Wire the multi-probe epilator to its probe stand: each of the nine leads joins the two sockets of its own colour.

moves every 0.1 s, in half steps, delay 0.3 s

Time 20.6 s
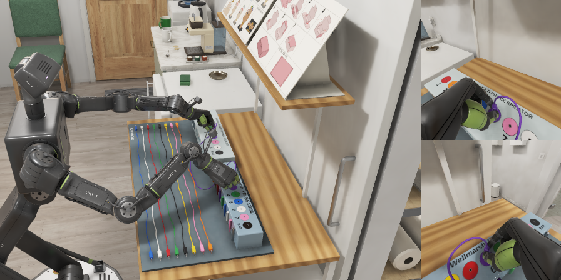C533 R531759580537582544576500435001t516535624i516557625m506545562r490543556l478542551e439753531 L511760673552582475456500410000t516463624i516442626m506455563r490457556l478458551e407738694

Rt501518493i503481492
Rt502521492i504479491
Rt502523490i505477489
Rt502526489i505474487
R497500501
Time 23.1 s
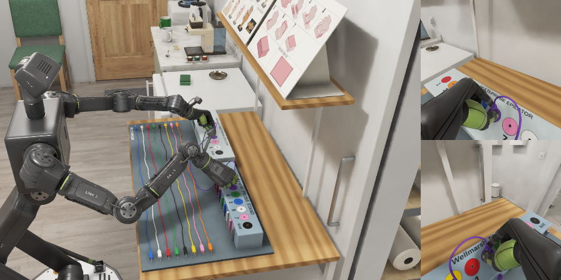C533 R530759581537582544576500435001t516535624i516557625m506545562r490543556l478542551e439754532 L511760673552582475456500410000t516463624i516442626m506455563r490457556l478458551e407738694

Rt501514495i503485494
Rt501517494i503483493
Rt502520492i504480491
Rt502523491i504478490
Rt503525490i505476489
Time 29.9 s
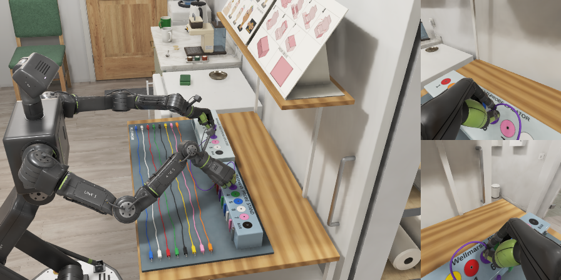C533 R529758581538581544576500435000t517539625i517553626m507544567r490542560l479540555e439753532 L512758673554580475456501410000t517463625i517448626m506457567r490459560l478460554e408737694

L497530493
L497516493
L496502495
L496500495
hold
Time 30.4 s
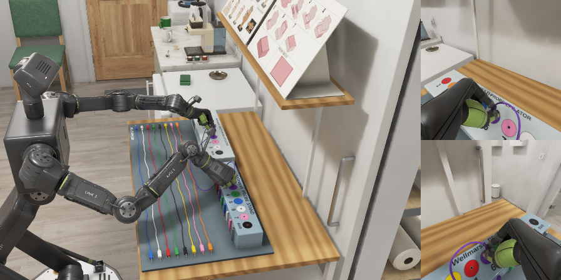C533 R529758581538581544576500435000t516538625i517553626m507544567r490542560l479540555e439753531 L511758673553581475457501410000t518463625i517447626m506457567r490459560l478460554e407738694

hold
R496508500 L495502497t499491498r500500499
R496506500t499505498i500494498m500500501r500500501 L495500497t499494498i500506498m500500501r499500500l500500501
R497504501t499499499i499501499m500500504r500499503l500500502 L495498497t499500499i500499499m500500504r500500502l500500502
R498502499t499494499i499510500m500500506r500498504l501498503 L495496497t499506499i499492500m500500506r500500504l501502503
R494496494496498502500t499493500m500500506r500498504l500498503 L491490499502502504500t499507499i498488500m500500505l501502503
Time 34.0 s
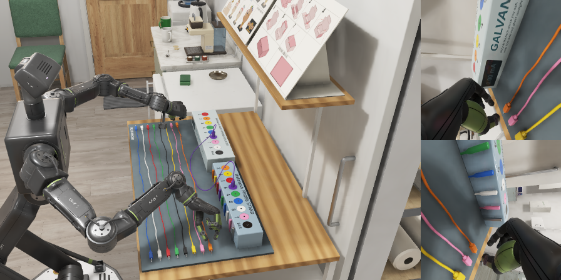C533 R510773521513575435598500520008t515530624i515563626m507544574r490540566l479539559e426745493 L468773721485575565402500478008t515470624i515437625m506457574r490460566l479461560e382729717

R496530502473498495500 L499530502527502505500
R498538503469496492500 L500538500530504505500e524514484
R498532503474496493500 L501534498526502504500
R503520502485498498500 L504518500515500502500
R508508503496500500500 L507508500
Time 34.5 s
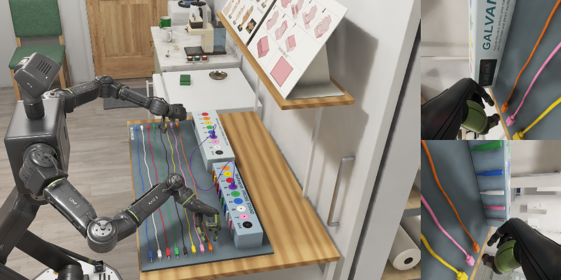C533 R509776521515567428598500521008t515530624i515563626m507544574r490540566l479539559e427746494 L468776722484567572402500479008t515470624i515437625m506457574r490460566l479461560e384730716

R505508503 L504506500t500499500
R500510500t500501500 L500512500
R498508499e502498501
Re503492499 L498504499
R498498499 Lt501497500i501502500
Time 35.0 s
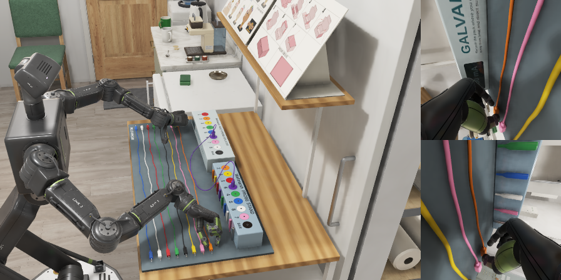C533 R511781522518557420597500523009t514529624i515563626m507544574r490540566l479539559e428749497 L469781722484558580402500480008t515470624i515437625m506457574r490460566l479461560e388733713

Lt501496499i501504499m500500497r500500497l500500498
Rt501505500i501494500 Lt501493498i501507498
Rt500505500 L497502498t502485495i503515495m500500497r500500497l501500497
Rt500505500i501493500 L497500498t503478491i505524490m500500497r500500497
Ri501492499 L494500498t503479491i505525489m500500497r500500497l501499498
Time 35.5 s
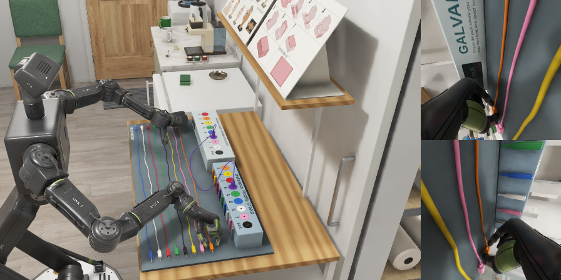C533 R511783522518557420597500523007t515531624i515563626m507544574r490540566l479539559e428749497 L470782722484558580402500480006t515468624i515438625m506457573r490460565l478461559e388733713

Rt501505498i501491497 Lt502480492m500500497r500500497l501499498
Rt502516494i503482493m500500497r500501498l500501498 Li505525489m500500497r500500497l500500498
R497496498t503522492i504480491r500500497l501500497 L496498500m500500497l500500498
R497482501504502498500t501514495i502488495m500500497l501500497 L496490500497498498500m500500497r500499498l500500498
R496468502510504499500t502514495i500486494m500500497r500500497l501500497 L497480501492496495500
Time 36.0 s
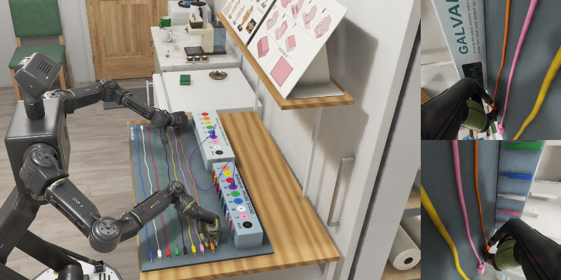C533 R511783522518558420597500523001t515534625i516557626m507544574r490540566l479539559e428749497 L470782722484558580402500480000t516462622i516441624m507456568r490460560l479460555e388733713

R493442500518508497500t504515494i497483492m500500497r500500497 L499462502486492489500t501486494i503517493m500499498r500499498l500499498
R488420500526512493500t505511497i500486495m500500497r500500497l500500498 L496452502479488484500t501493498i502509497m500499498
R485414516530514490500t505512496i502487495m500500497r500500497l500500498 L492444502476486482500r499499499
R483420539531514491500m500500497l500501498 L489442502475486479500l500499499
R483432560532516494500m500500497r499501498l500501498 L490442501473486478500t501490497i501510497r499498499
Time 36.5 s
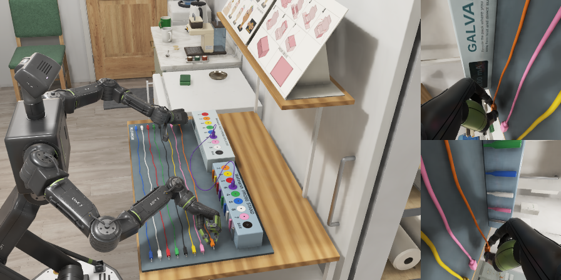C533 R510774522516565426598496518000t514536624i516557625m507544569r491540561l479539555e428745495 L470777722484565574403504476000t515463623i516441625m507456564r490459557l478459552e386731715

R487440572533516493500 L493442500472484480500
R490446576531516491500m500500497r500501498l500501499 L498444499474484481500
R490450576531516491500 L502444497474486481500e491480506
R491454577533514493500e530488557 L503444495474486481500e495480504
R493460578533514493500t501513496m500501499r499501499l500501499 L504442493473484478500e499484502
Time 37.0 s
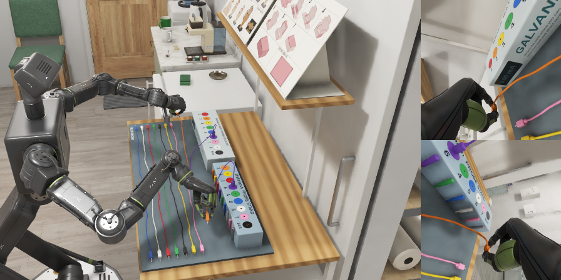C533 R506756536513583446599485501000t516535624i517557626m507544565r490541558l479540552e435743504 L468763722489583554409514460000t515463623i516441625m507455563r489457556l478458551e381727718

R496464581531516491500 L509446494473484478500
R500470583530516493500 L513450494474486481500
R505476586533514493500t502513496r500502500 L523454493474486481500
R508484585533514493500 L532460494474486481500
R511490583531514491500 L538472496473484478500
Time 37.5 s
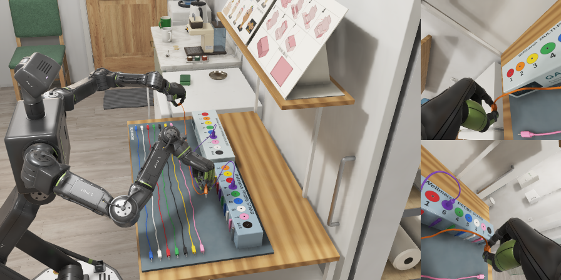C533 R505746557513594469597481484001t515535624i517557626m507545562r490542556l478542551e441741517 L470750720500594533418519446000t515463623i516441625m507455563r489457556l478458551e380723719

R515494585531516491500 L543482496473484478500
R518500584532516490500e504498562 L546492498475486479500
R521502582532514490500t503515495i502486495e505486548 L548498499475486479500
R526504578533514493500t503518494i502484494e502486549 L545504500475484479500
R533502575533514493500t502515495i501486495r500500499e499490558 L545508500473484478500
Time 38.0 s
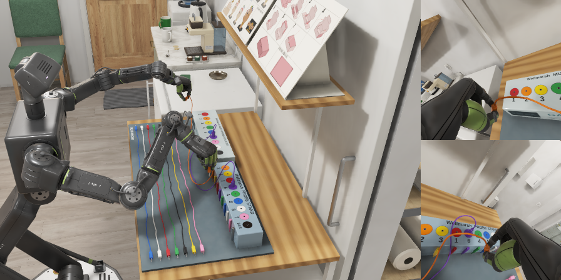C533 R509743585518598499591483462001t515535624i517557626m507545562r490543556l478542551e444741540 L481742718516598507432517429000t515463623i516441625m507455563r489457556l478458551e386723716

R548504563534516491500t502517494i502483493e495492556 L541518502473486478500
R561508546534516491500t503519493i504480492 L535528501473486478500
R556522524532514490500t503522491i504477490 L523532501475486479500
R541534507532514490500t503524490i503475488 L512532500475486479500
R519538496529512492500t505527488i501472486 L504524500477486483500
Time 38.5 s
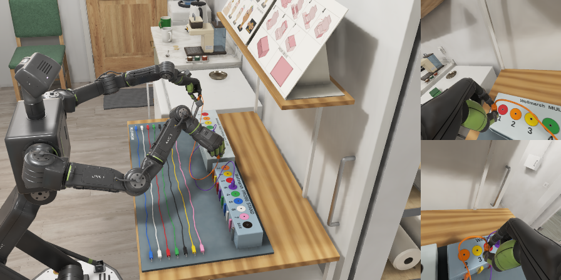C533 R520744606527593525583490446000t516536624i516557626m507545562r490543556l478542551e444738554 L495745719535593487445509417000t515463623i516441625m507455563r489457556l478458551e390727712

R503530492520510494500t506523490i501475488 L500516500482490487500
R494518494512506496500t506515495i501484494 L500508500491494492500
Rt506512496i501487495
Rt502512496i501485494
Ri502485495
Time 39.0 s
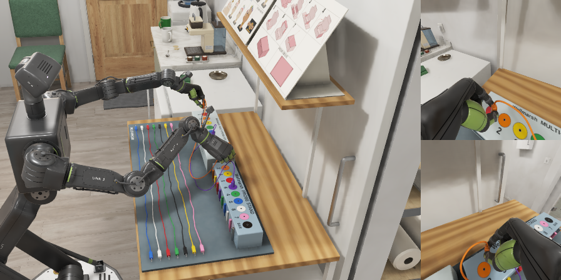C533 R527752609536583543577500436000t514537624i517557626m507545562r490543556l478542551e442746553 L498752719551582474455500411000t515463623i516441625m507455563r489457556l478458551e388733713

hold
hold
R499498494 L498496496
hold
L499496494
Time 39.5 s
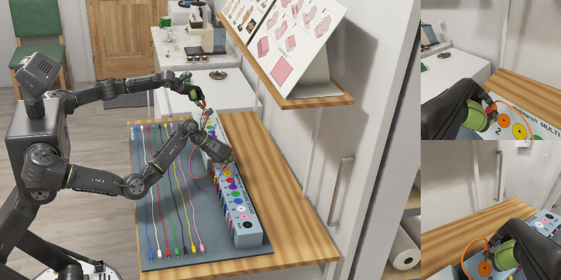C533 R527753609537582544576500435000t516536624i516557626m507545562r490543556l478542551e441746553 L499753719551582474456500410000t515463623i516441625m507455563r489457556l478458551e388733713

L498496496
hold
hold
R488508504 L506506487
R481518512 L514516478e516502489
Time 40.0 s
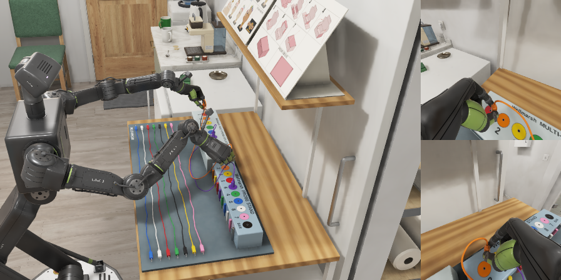C533 R527753608537582544576500435001t515536624i516557626m507545562r490543556l478542551e441746552 L499752719551582474456500410000t515463623i516441625m507455563r489457556l478458551e388733713

R479518515 L518518476
R483512513 L516510479
R487510506 L509508486
R492508502 L503508492
R497508498 L498508496
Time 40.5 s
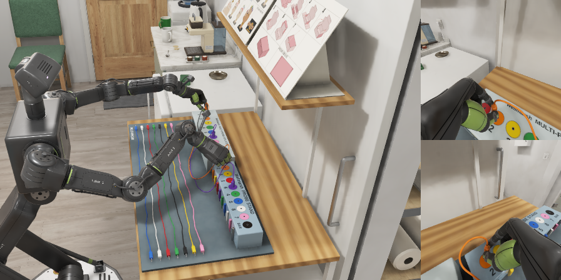C533 R524756611537582544576500435001t515536624i516557626m507545562r490543556l478542551e440749553 L502756715551582474456500410000t515463623i516441625m507455563r489457556l478458551e391734711

R498512499 L498510496
R499514497 L497514498
R497512498 L498512496
R498512496t501516495i503482493 L498508499
Rt502519493i504479491 Lt501489496i502512496
